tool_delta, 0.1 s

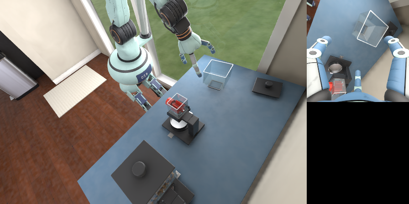R 104 473 557, 35 94 -1, 74 -28 -61, 136, tips 0 -76 146, 66 38 147, -65 38 147. Base. Camera 686, -17 78 60, 98 22 0

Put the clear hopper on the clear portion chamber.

R540523529499499496501t500500500i500500500m500500500 B500500500
